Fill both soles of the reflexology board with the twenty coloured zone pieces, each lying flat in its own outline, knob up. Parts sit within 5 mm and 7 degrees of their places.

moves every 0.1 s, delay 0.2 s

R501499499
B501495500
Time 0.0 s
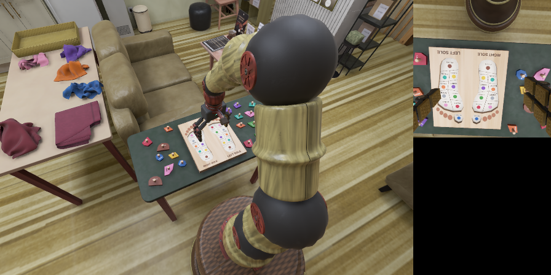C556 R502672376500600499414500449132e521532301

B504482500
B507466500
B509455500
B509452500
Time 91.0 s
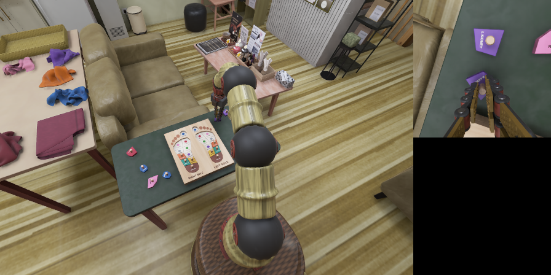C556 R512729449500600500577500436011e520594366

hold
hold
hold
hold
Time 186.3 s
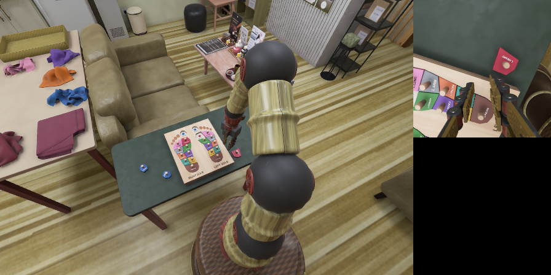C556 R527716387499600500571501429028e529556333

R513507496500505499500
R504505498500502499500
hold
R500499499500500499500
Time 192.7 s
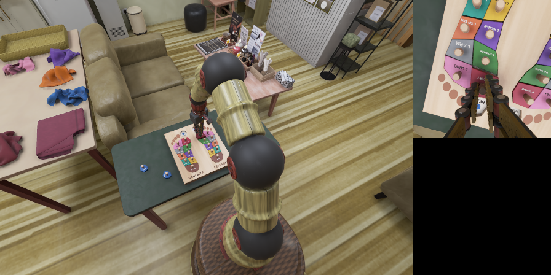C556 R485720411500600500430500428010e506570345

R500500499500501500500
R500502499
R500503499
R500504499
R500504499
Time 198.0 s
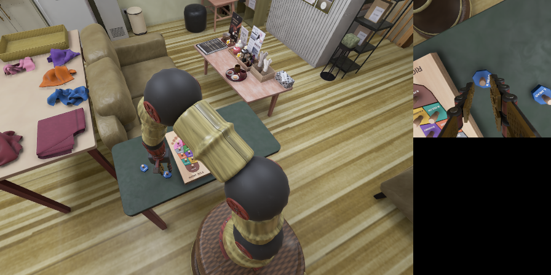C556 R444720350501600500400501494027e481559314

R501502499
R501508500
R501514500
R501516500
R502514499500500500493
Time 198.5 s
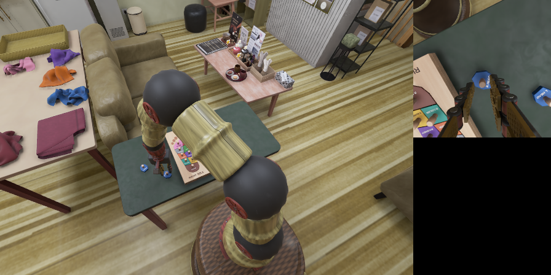C555 R443722350501600500400501494027e480560315

R502510499
R502505499
hold
hold
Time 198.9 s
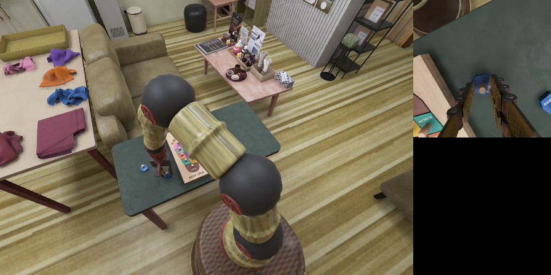C556 R444729350501600500400501494026e478565318

R501498500500500501487
hold
R501499499
hold
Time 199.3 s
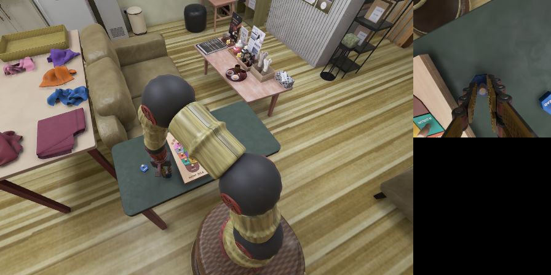C556 R444729350501600500400501494014e478565318

hold
hold
hold
hold
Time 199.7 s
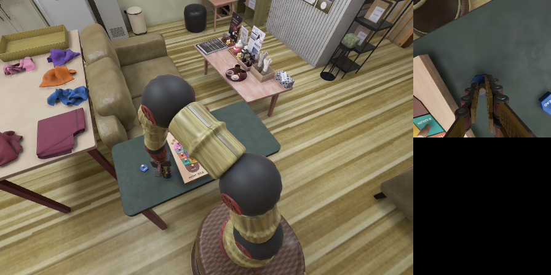C556 R444729350500600500400500494011e478565318

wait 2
R503492505500496500500
R504485511500490500500
R507475521500480500500
R510470530500471500500
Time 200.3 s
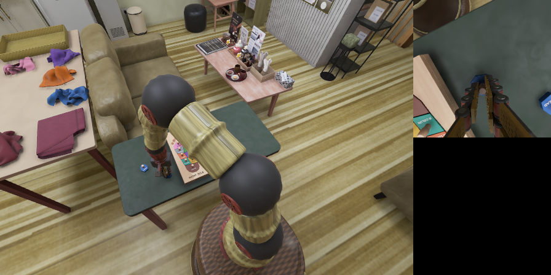C556 R444728350501600500400501492010e478565318

R511467537500465500500
R512470541501462500500
R512479542501460499500
R512489541501459499500
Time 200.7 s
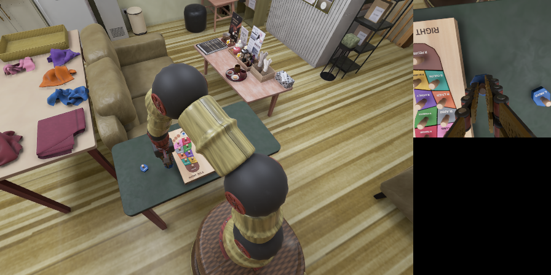C556 R447715364500600499413500450010e486558321

R512495541500459500500
R513498541500460500500
R513498542501460500500
R512498542501459500500
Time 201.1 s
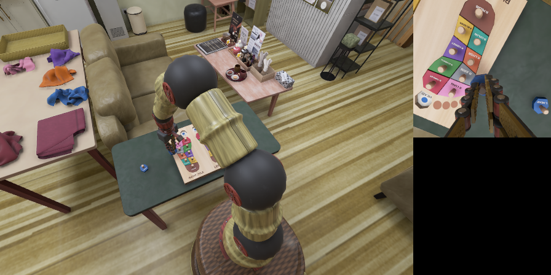C556 R452711382500600499456499410010e490561329

R512499541501459500500
R512500541501460500500
R512505539501461500500
R511509538501464500500
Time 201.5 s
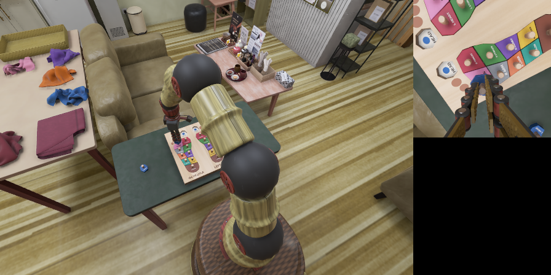C556 R456712399500600499512499401010e492567337

R510513529501471500500
R507514520501480500500
R504511509501489500500
R501508502
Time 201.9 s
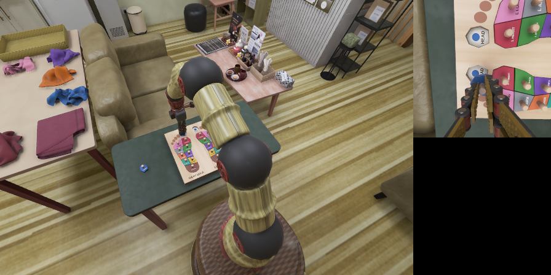C556 R459716412501600499553499415010e493573344

hold
R500500499
hold
hold
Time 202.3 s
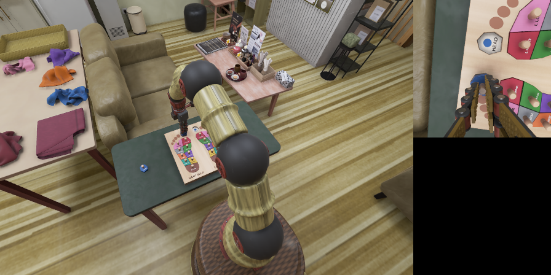C556 R460720415501600500561499421010e493576346

R501499499
R501500499500499500500
R501502499
R501503499
R501504499
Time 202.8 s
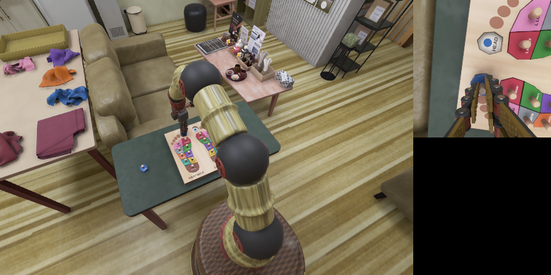C556 R460720415501600500561499421010e492577346

R501504499
R501504499
R501504499
R501502500
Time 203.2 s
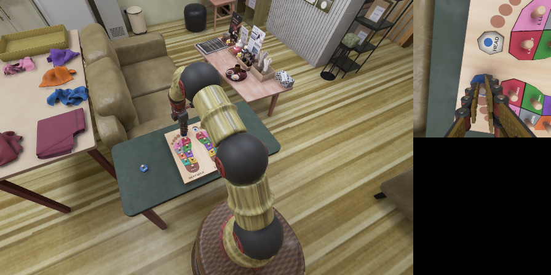C556 R460722415501600500562499421010e492579348

R501500500
R501499499500500500510
hold
hold
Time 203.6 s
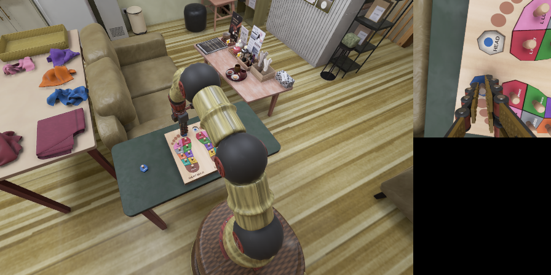C556 R460724415501600500562499421010e492579348

hold
hold
hold
hold
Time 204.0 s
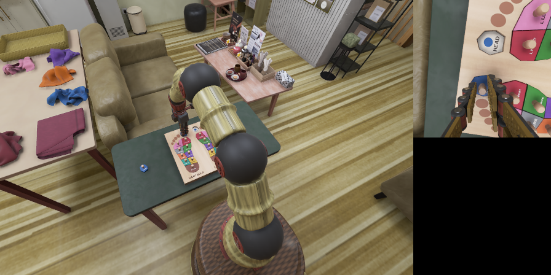C556 R460724415501600500562499421021e492579348

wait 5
R501492499
R500485498
R496479494501502501500
R491479488500504500507
R482484479500507500500
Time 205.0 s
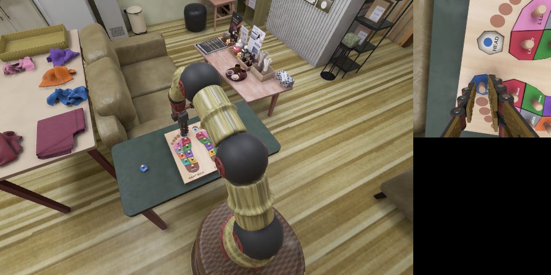C556 R460720414501600500561500421020e492576345

R473491471500510500500
R466497463500513500500
R463499459499514500500
R463499458499514500500
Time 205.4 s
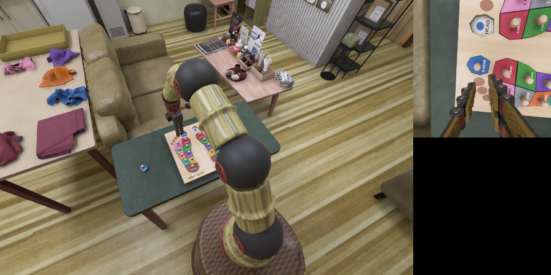C556 R451715405500600500552500414028e487571339

R463498459500514501500
R463498459500514501500
R464498459500514501500
R464499459499515500500
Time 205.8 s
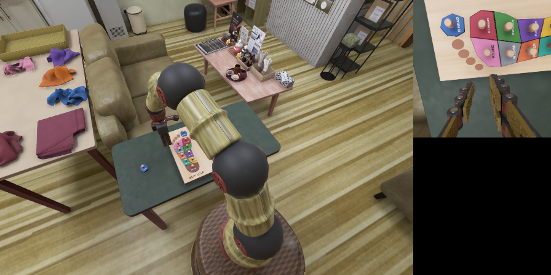C556 R436715388501600501533500406027e479568330

R464499459499515500500
R464500460499514501500
R467503463500513501500
R474505471500510501500
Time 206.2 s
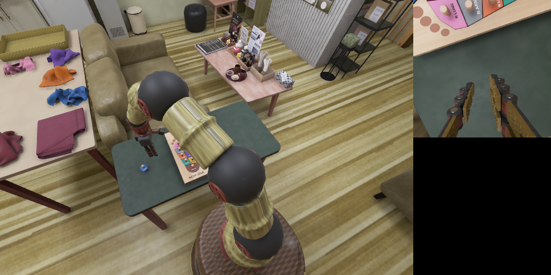C556 R420716371501600500512500401027e471568321

R483507479499507501500
R492507489
R498505496
R501501500
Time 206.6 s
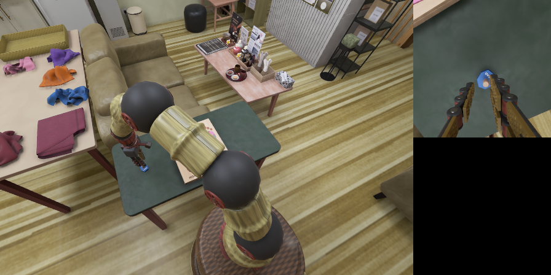C555 R410718360501600500499500400027e465570317

hold
hold
hold
R501505500
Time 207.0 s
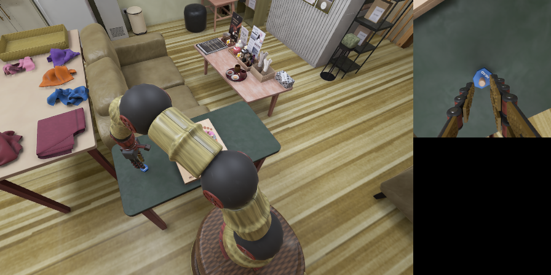C556 R410720360501600500499500400027e465571317

R501512500
R501517500
R501516500500501500493
R502512499
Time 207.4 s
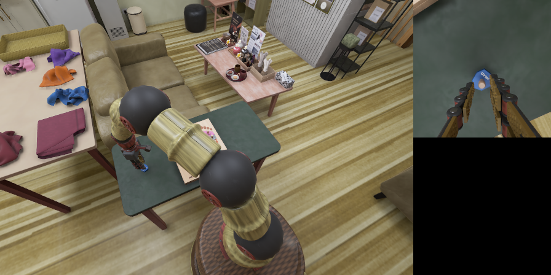C556 R410724360500600500499500400027e463574319

R502507499
R501502500
hold
hold
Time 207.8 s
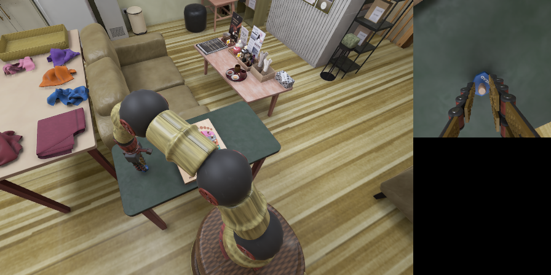C556 R410729360501600500498500400020e462577320

R501498500500500500486
hold
hold
hold
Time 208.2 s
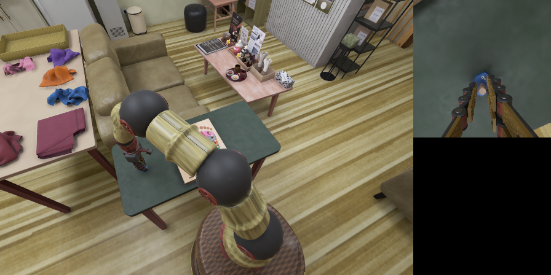C556 R410729360501600500498500400012e462577320

hold
hold
hold
hold
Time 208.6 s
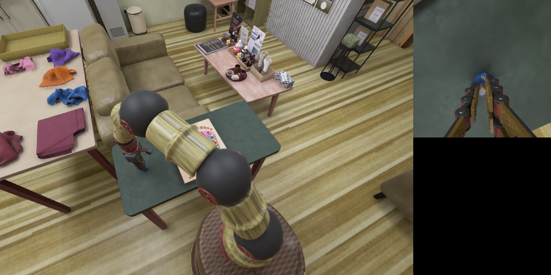C556 R410729360501600500498500400010e462577320

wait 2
R505492503
R511485508500501501500
R519475516500502501500
R528469522500504500500
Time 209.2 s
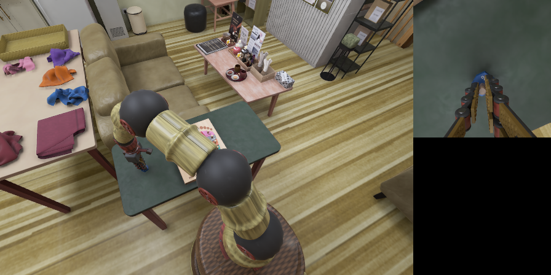C556 R410728360501600500498500400010e463576320

R532467528500505499500
R535470530500505499500
R536480532500505499500
R537488532500505499500
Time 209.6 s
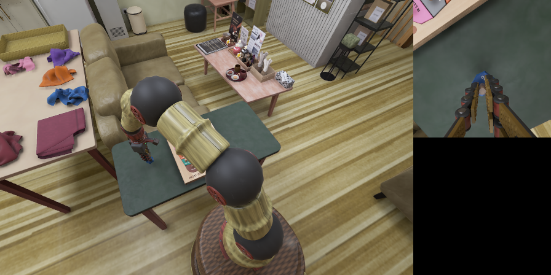C556 R421716371500600500492500400010e474566323

R537496531500505499500
R536497531501505500500
R537498531501505500500
R537498531501505500500
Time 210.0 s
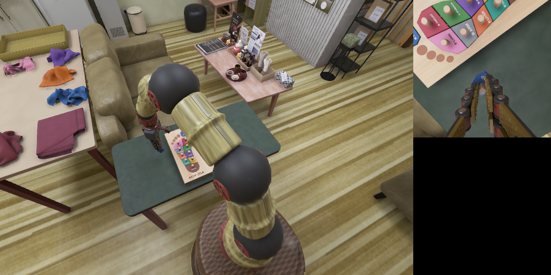C556 R436712384500600499485499401010e482565329

R536498531500505499500
R536499532500505499500
R536499532501505500500
R536499531501505500500
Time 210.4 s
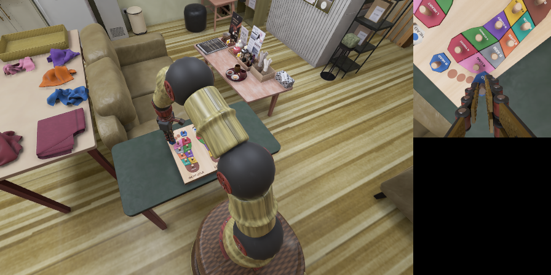C556 R450711397500600499478499402010e489567336

R536498531501505500500
R536500531500505499500
R536505530500505499500
R533509529501504500500
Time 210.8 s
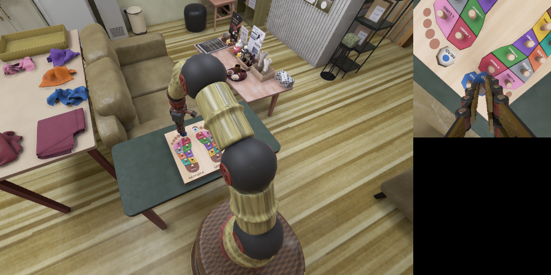C556 R465712411500600499471499404010e497569343

R526513522501503500500
R518514515501503500500
R509511507
R503508501
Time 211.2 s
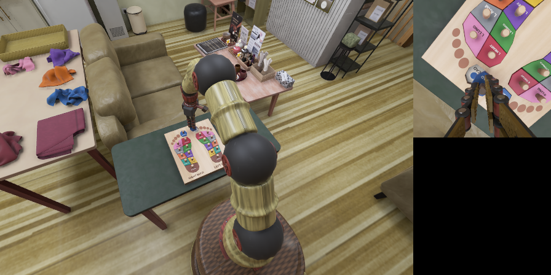C556 R476717422500600499466499406010e502575350

hold
hold
R500498499
hold
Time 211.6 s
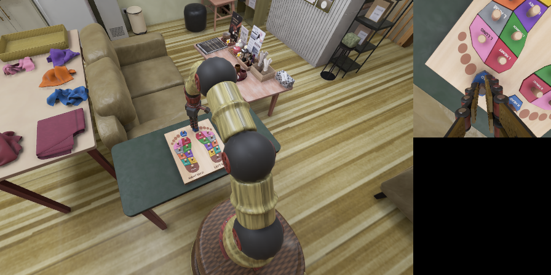C556 R478720423500600500465500406010e502577351

hold
R500500499
R500501499
R500503499
R500503499
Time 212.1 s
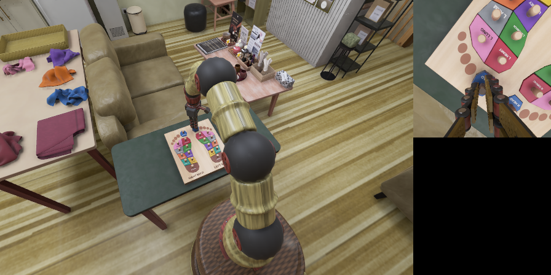C556 R478720423500600500465500406010e502577351

R500504499
R500503499
R500503499
R501502499
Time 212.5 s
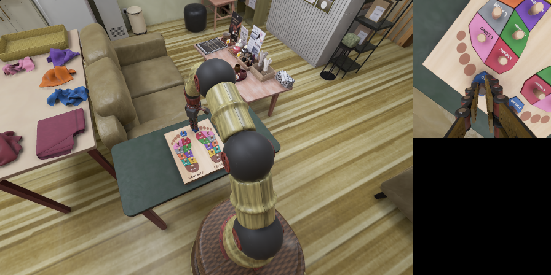C556 R478723423500600500465500406010e502579352

R501501499
R501500499500500500510
hold
hold
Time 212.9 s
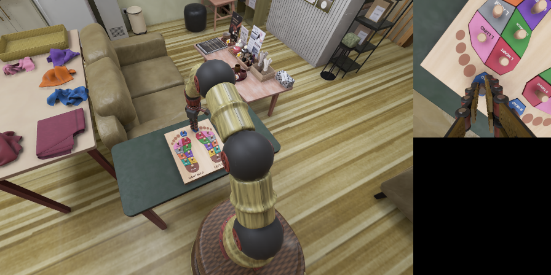C556 R478724423500600500465500406010e502580352

hold
hold
hold
hold
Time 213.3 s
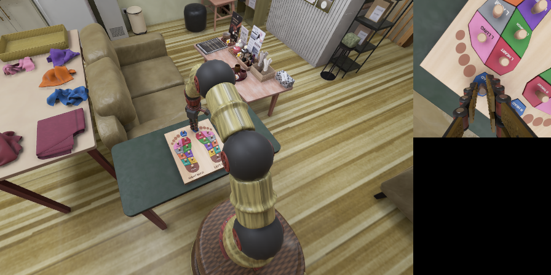C556 R478724423500600500465500406018e502580352

hold
R500494499
R500488498
R502478496
R506471491500500500540
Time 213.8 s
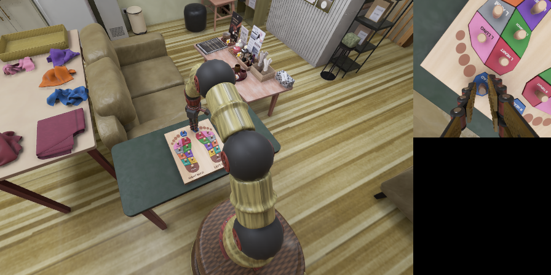C556 R478722423500600500465500406020e502579351

R511463485500500500540
R515460477500500500540
R518457473500500500540
R520457470499500499540
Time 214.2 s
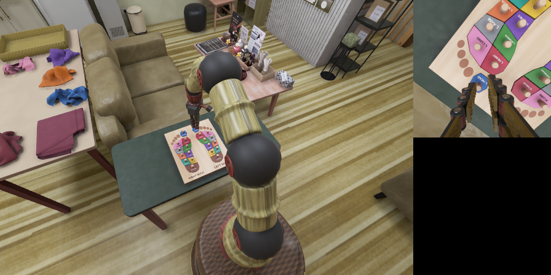C556 R482709417500600500465500406021e506567343

R520459471499500499540
R519464472499500500540
R515471478499500500540
R511479484499500500540
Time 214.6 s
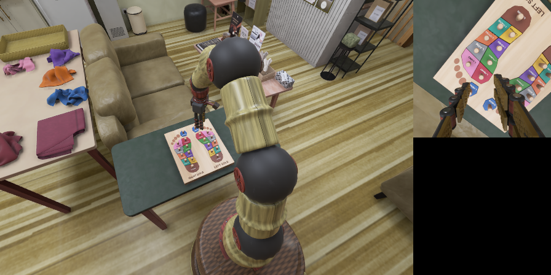C556 R490692406500600501465501406050e512552331

R506488492499500499540
R502495497499500499540
R500498499499500500540
R500499499500500500540
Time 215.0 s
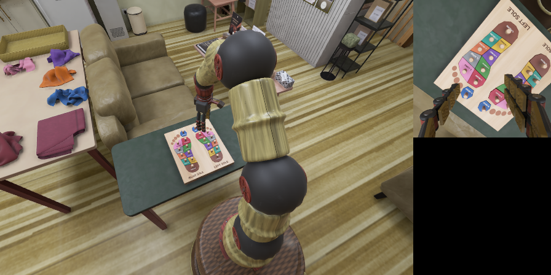C556 R492687403500600500465500407086e514548326

R501498498500500500537
hold
hold
hold
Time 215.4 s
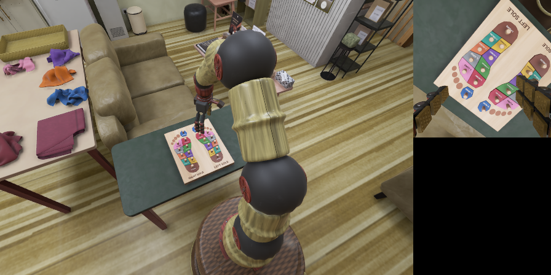C556 R493687402500600500465500407117e514548326

hold
hold
hold
hold
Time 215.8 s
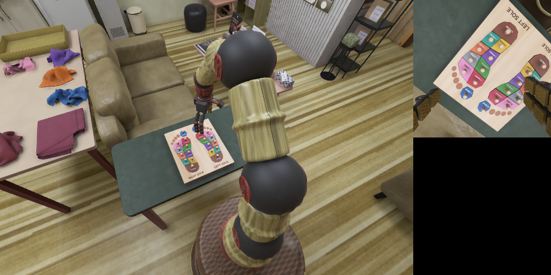C556 R493687402500600499465500407132e514548326

hold
hold
hold
hold
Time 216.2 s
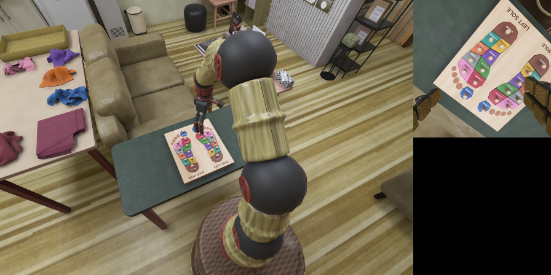C556 R493687402500600499465500407132e514548326

hold
hold
hold
hold
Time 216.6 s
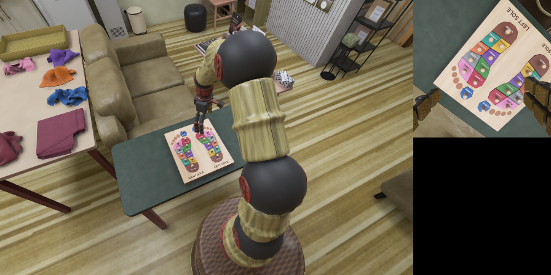C556 R493687402500600499465500407132e514548326

done
